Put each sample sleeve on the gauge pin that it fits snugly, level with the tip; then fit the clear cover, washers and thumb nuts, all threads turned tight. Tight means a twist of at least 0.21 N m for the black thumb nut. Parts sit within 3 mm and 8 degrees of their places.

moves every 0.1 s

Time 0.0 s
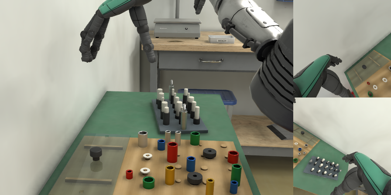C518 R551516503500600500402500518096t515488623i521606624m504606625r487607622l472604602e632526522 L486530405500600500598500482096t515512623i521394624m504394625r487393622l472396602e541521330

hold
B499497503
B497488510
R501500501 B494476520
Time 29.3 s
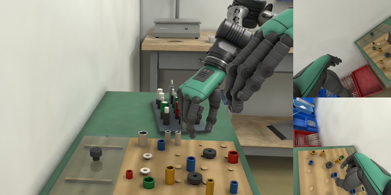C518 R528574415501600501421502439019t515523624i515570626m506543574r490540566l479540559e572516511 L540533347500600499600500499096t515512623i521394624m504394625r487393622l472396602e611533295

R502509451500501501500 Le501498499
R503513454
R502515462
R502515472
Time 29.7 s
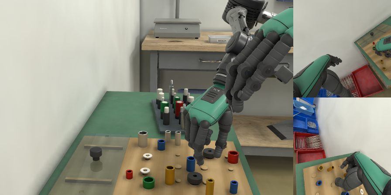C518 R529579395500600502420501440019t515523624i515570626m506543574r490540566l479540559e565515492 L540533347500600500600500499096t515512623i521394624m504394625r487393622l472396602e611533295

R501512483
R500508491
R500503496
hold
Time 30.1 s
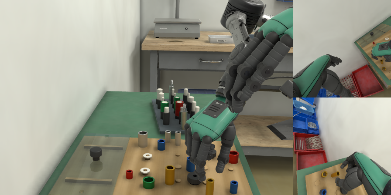C518 R529583390500600501420501440019t515523624i515570626m506543574r490540566l479540559e563517487 L540533347500600500600500499096t515512623i521394624m504394625r487393622l472396602e611533295

hold
hold
R500507501t500503500i500496500
R500513501t500505500i500494500
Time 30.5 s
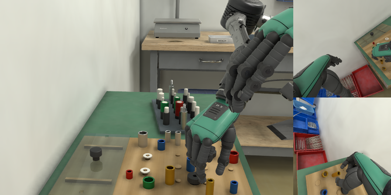C518 R529585390500600501420501440016t515524624i515569626m506543574r490540566l479540559e563518487 L540533347500600500600500499096t515512623i521394624m504394625r487393622l472396602e612533295

R500512500i500493500
R501508500t500505500i501493500
R501504500t500504500i501493500
Rt500504500i501493500
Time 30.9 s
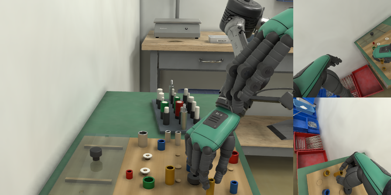C518 R530588390500600501420501440006t516530624i516560626m506543574r490540566l479540559e563520487 L540533347500600500600500499096t515512623i521394624m504394625r487393622l472396602e611533295

R500500500t499504500i500493500
Rt499505500i500496500
Rt500504499i501494498r500500499
Rt501509497i502489495m500500497r500500497l500500498
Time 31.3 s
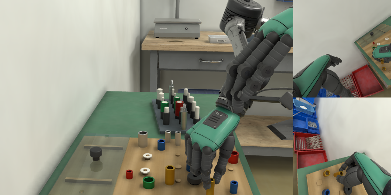C518 R530588390500600501420501440004t515531625i516557626m506543574r490540566l479540559e563520487 L540533347500600500600500499096t515512623i521394624m504394625r487393622l472396602e611533295

Rt502513496i503485494
R500497500t502514496i502487495m500500497r500500497l501500497
R500493502t502515495i502486495m500500497r500500497
R500486511m500500497r500500497l501501498e505491512
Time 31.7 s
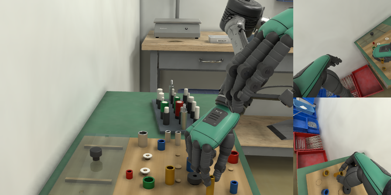C518 R530586391500600501420501440003t515532624i516557626m506543570r490540562l479540556e563519487 L540533347500600500600500499096t515512623i521394624m504394625r487393622l472396602e611533295

R501482522m500500497r500500497l500500498e508489520
R502482536500501500500i503484494m500500497r500500497l500500498e512490533
R503485546500502500500m500500497l500500498e517494542
R503488552500503500500m500500497r500501497l500501498e521497546
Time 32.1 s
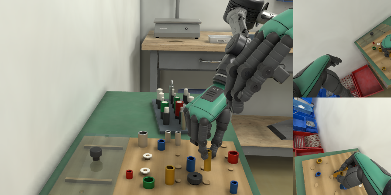C518 R530579407499600501419500442003t515532624i517557626m506544566r491540559l479540553e568516501 L540533347500600500600500499096t515512623i521394624m504394625r487393622l472396602e611533295

R502491554500503499500m500500497l500501498e525500548
R503493555500503499500e528504546
R503493555500503500500m500501498r499501499l500501499e532506545
R503495555501503500500e534508541
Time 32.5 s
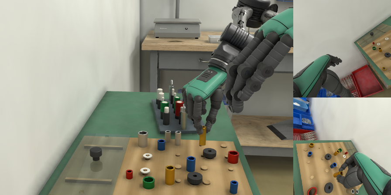C518 R531576430499600500416500446003t515532624i517557626m506544563r490541557l478541552e579517521 L540533347500600500600500499096t515512623i521394624m504394625r487393622l472396602e611533295

R502495555501504500500e536509537
R502495555501504499500t503514496r500502499
R502494555500504499500
R503495555500504500500
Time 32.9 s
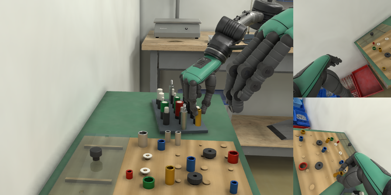C518 R531574454500600500413500451003t516532624i517556626m506545563r490543556l478542551e596523537 L540533347500600500600500499096t515512623i521394624m504394625r487393622l472396602e612533295

R503494554501503500500
R502494554501503500500
R501494554501504500500
R502495555501504499500
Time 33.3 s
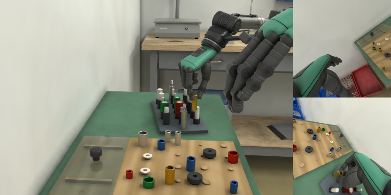C518 R532572478500600501411500455003t516532624i517556626m506545563r490543556l478542551e613531546 L540533347500600500600500499096t515512623i521394624m504394625r487393622l472396602e612533295

R502495555500503499500
R502495555500503500500
R503496554501503500500
R502497553501503500500
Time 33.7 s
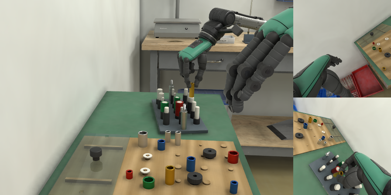C518 R533570501500600500409500459003t516532624i517556626m506545563r490543556l478542551e627538549 L540533347500600500600500499096t515512623i521394624m504394625r487393622l472396602e612533295

R502499551500503500500
R502501544e514510499
R502504535501502499500e509509499
R501505523e505506499
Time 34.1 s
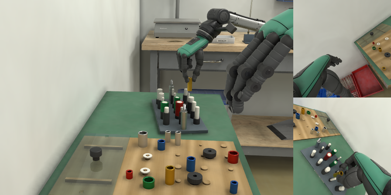C518 R533571519500600500408500462003t516532624i517556626m506545563r490543556l478542551e634542549 L540533347500600500600500499096t515512623i521394624m504394625r487393622l472396602e611534295

R500504513e503503499
hold
R500501501
hold
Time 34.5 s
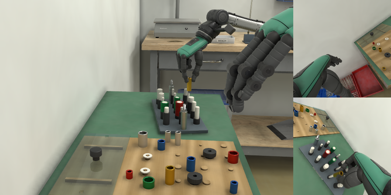C518 R533572521500600501408501462003t516532624i517556626m506545563r490543556l478542551e634543549 L540533347500600500600500499096t515512623i521394624m504394625r487393622l472396602e612533295

R500500500
R500500500
R500501499501500500500
R499503499502500500500
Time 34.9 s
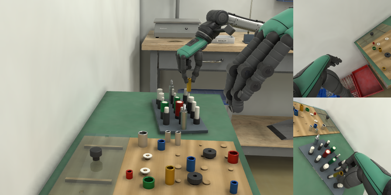C518 R533572521500600502408501462003t516532624i517556626m506545563r490543556l478542551e634543549 L540533347500600500600500499096t515512623i521394624m504394625r487393622l472396602e611533295

R499506499
R500509499
R501513500
R501516500
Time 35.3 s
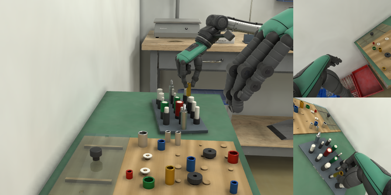C518 R533577521501600503408501462003t516532624i517556626m506545563r490543556l478542551e635543549 L540533347500600500600500499096t515512623i521394624m504394625r487393622l472396602e611533295

R500517500
R500517500
R501514500
R500510500
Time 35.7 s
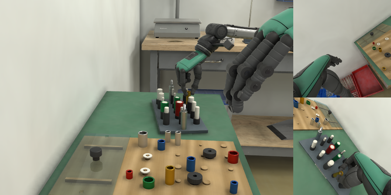C518 R533584521501600502408501462003t516532624i517556626m506545563r490543556l478542551e636544549 L540533347500600500600500499096t515512623i521394624m504394625r487393622l472396602e611533295

R500505500
hold
hold
R500500500500499500500t501508498i501493498
R500500500500497500500t500499500i500499500
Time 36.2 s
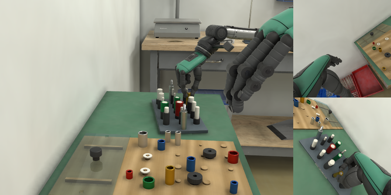C518 R533585521500600503408501461004t516532624i517557626m506545563r490543556l478542551e636544549 L540533347500600500600500499096t515512623i521394624m504394625r487393622l472396602e611533295

R500499500500496500500i500501500
R500499500500497500500t500498500i500501500
R500497500t500498500i500502500
R500494499t500498500i500503500
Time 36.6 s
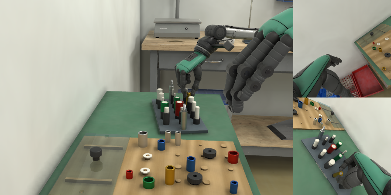C518 R533584521500600503409501458007t516529624i517559626m506545563r490543556l478542551e636544549 L540533347500600500600500499096t515512623i521394624m504394625r487393622l472396602e611533295

R499486496t500493500i499510499m500499504r500499504l500498502
R498480491500499500500i499510499l501498503
R495478478500498500500t499497500m500498505r500498507l501498506
R493479464500497500500i499503500m500500506
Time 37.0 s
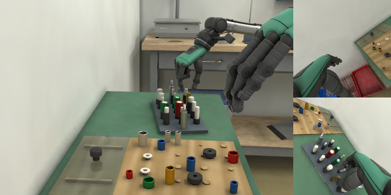C518 R532577516500600503410501456018t516523624i516568625m506543567r490541560l479540555e633542549 L540533347500600500600500499096t515512623i521394624m504394625r487393622l472396602e611533295

R491481455500496500500m500500506r500501503
R490483452499496500500m500501505r500500502l500500502
R489486450499495500500r500500502l500500502
R489490450499495500500e468480494
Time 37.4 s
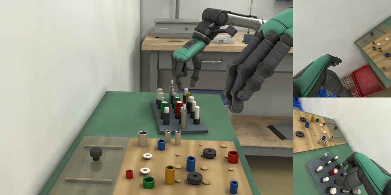C518 R528570496500600503413501451017t515524624i515570625m507543573r490541565l479539559e621535548 L540533347500600500600500499096t515512623i521394624m504394625r487393622l472396602e611533295

R489496449499494500500r500499501e467479491
R490502449499494500500r500499501e467480489 Le498501499
R490511450499495500500
R490516452499495500500m500500501
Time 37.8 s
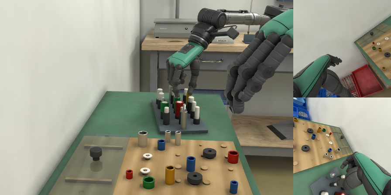C518 R524571474501600502417502444018t515524624i515570625m507544574r490540566l479539559e606527543 L541533347500600500600500499096t515512623i521394624m504394625r487393622l472396602e611533295

R491521455499495500500
R492524460500496501500
R493523467500498501500e475494484
R495520475499498501500
